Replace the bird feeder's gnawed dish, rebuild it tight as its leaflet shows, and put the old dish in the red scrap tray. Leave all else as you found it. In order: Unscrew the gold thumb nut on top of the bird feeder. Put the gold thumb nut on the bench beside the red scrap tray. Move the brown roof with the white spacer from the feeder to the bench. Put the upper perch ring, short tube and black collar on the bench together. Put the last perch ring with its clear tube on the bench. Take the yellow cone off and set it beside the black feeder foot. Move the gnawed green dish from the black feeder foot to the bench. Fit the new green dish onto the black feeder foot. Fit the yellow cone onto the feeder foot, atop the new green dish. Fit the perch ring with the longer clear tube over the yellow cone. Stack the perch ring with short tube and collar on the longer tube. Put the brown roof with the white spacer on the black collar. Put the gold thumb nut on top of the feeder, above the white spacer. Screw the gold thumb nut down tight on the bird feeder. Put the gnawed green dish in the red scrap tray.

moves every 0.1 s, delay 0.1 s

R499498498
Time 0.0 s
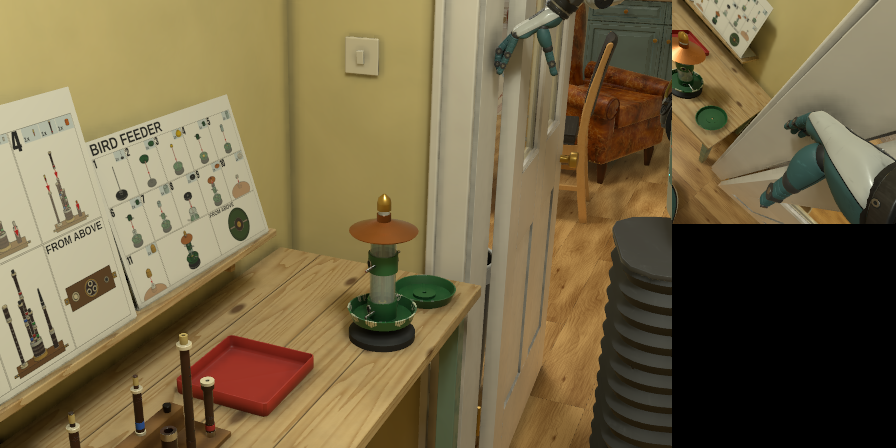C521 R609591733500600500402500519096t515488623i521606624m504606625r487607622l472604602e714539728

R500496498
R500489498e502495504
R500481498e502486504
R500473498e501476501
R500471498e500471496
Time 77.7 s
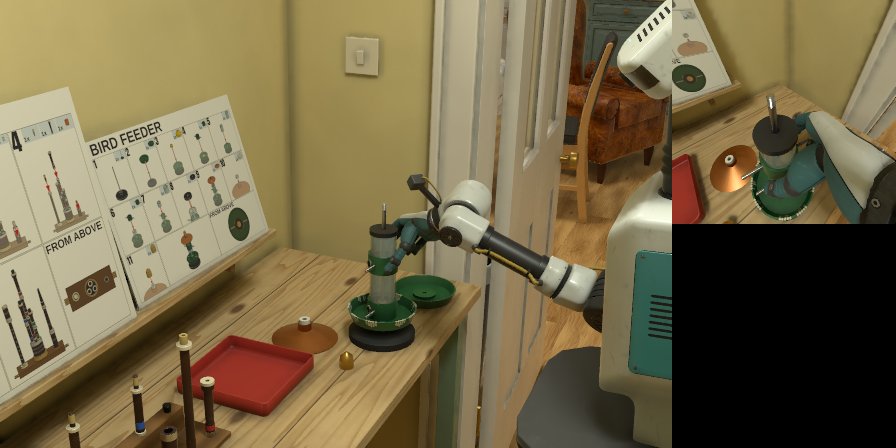C521 R527666645438578493488500599076t515501625i524592625m506592626r490540566l479539560e622661582

hold
Rt500504500i500494500m500495500
hold
Rt500504500i500494500m500495500
Rt500504500i500494500m500495500
Rt500504500i500494500m500495500
Rt500504500i500495500m500495500
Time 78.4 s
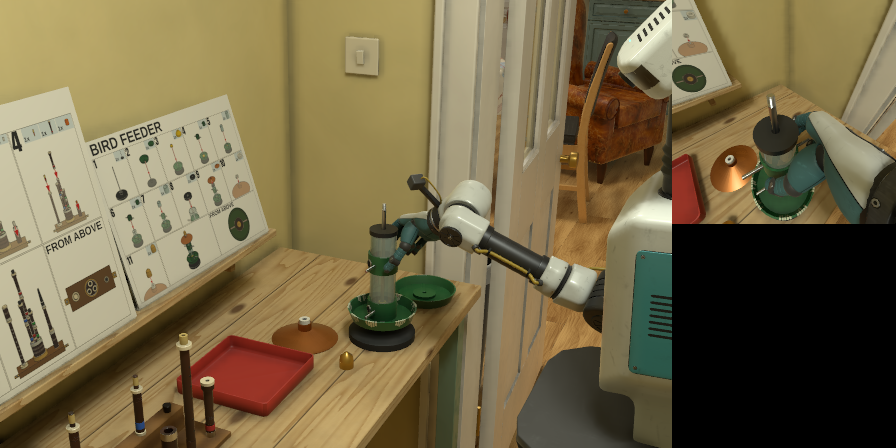C521 R527666645438578493488500599062t515507625i524583625m506585626r490540566l479539560e622661582

Rt500504500i500495500m500495500
Rt500504500i500495500m500495500
Rt500499500i500501500m500495500
Rt500503500i500499500m500499499
Rt500509500i500497500m500498499r500500498l500500498
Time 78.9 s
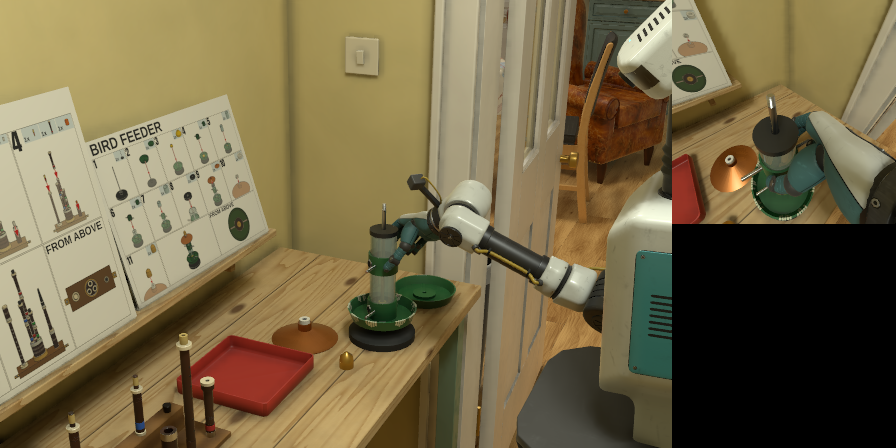C521 R527666645438578493488500599055t515509625i524579625m506579625r490540566l479539560e622661582

Rt500514499i500494500m500496499r500500497l501500497
R500496499t500512499m500495499r500500497
R500493499t501512499i499493499m500493499r500500497l501501497
R500488499r500500497
R501483498r500500497l500500498
R501476499r500500497l500500498
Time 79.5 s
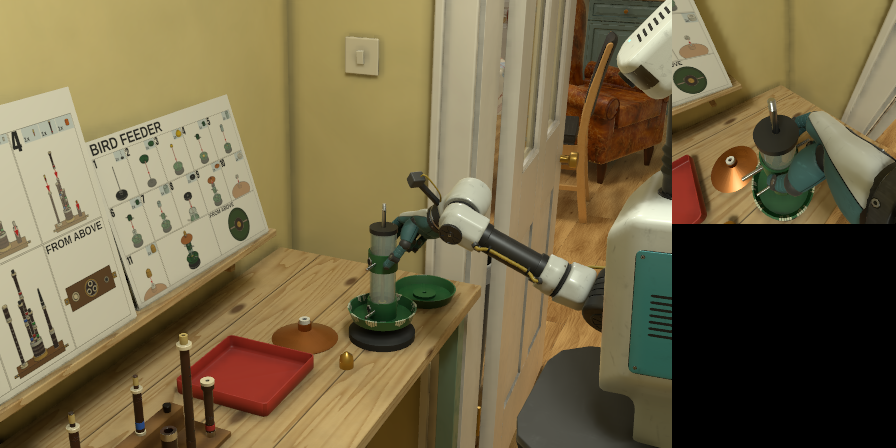C521 R527664645438578493488500599053t515511625i524578625m506579625r490540561l479540555e622660584

R501469499500500500500
R500461499r500501497l500501498
R500453498
R500448498
R500448498r499501499l500501499
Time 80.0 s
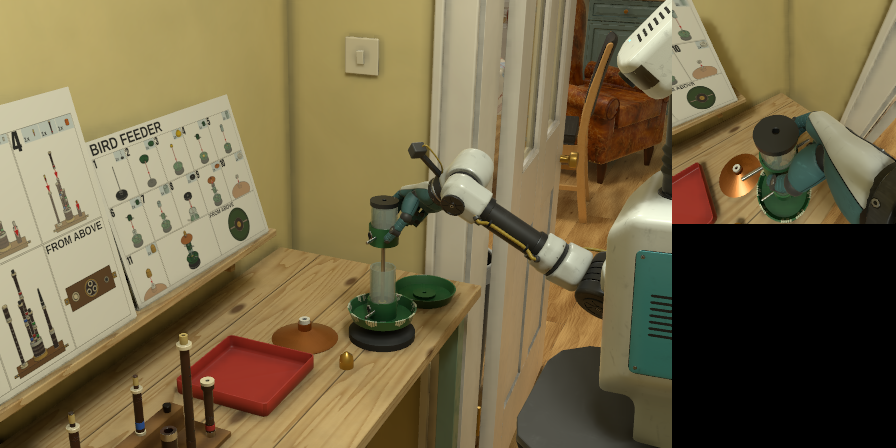C521 R527646645438578492488500599053t515511625i524578625m506579625r490541557l479541552e618653590

R500452499
R501460498
R501469495500498500500r500501499
R502478489500497500500
R502489480500494500500
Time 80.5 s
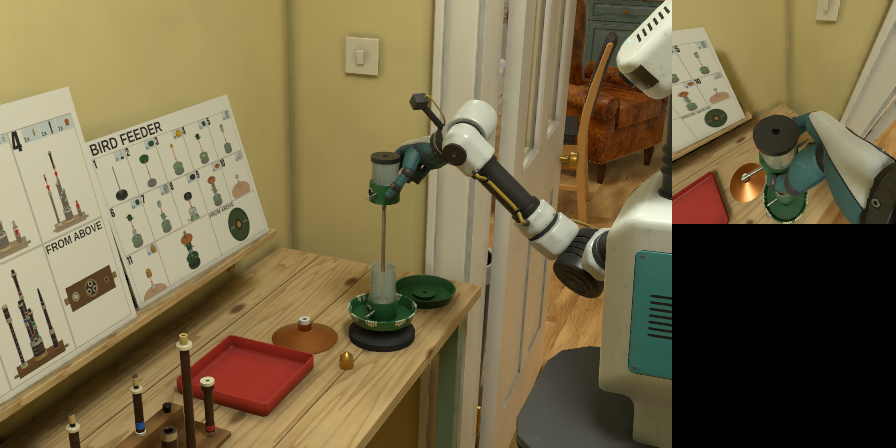C521 R527627644439578492486500599053t515511625i524578625m506579625r490542556l478542551e612646595

R503498472500492500500
R502509466500489500500
R498517463500487500500
R493526461499485500500
R487532460499483500500
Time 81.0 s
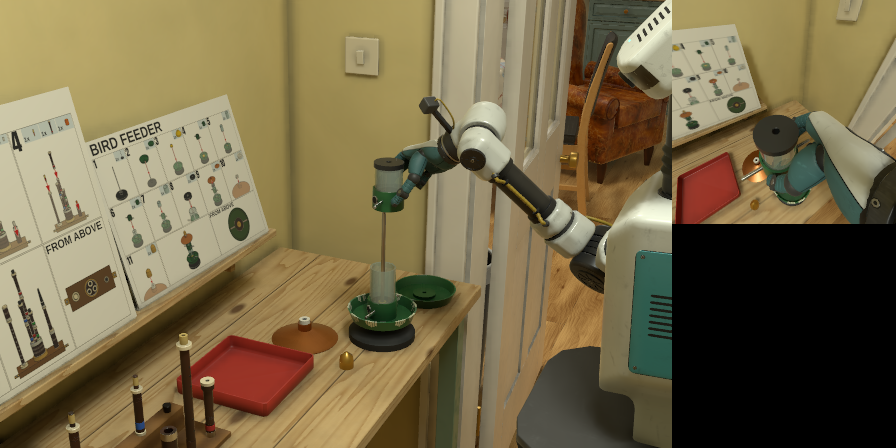C521 R527631629441579481470500595053t515511625i524578625m506579625r490542556l478542551e622648594

R483535460500483500500
R480538460500482500500
R479538462500483500500
R479539463500483500500
R479539464500483501500
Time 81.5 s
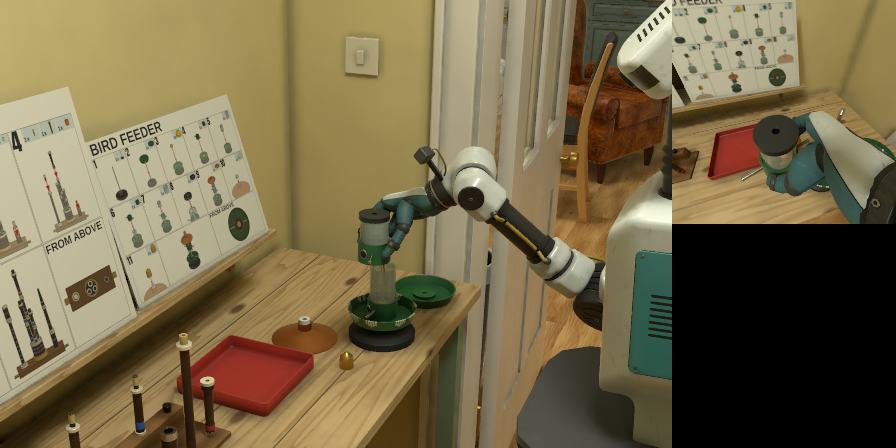C521 R518650609449579464443500582053t515511625i524578625m506579625r490542556l478542551e615663579

R478540464500483500500
R479540465500484500500
R478541466500484500500
R481544470500485500500
R483546474500488500500
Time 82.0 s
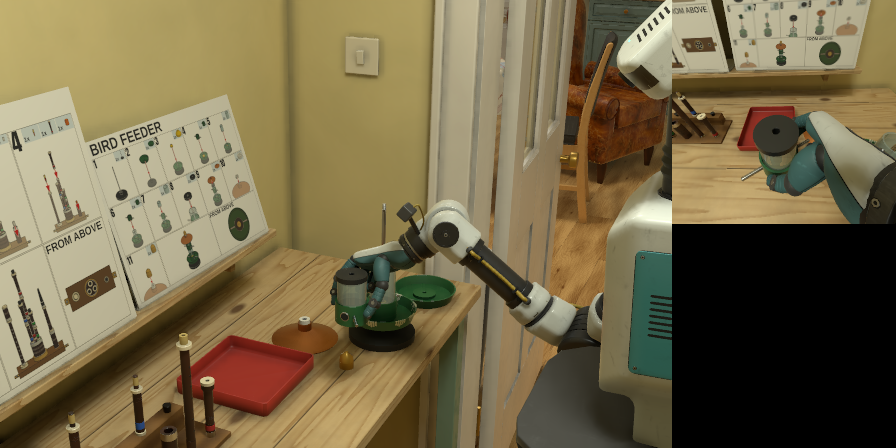C521 R507672592462578451422500562053t515511625i524578625m506579625r490542556l478542551e605672561

R488546480500491500500
R493543486500494500500
R497536492
R499529496500499501500
R499520498
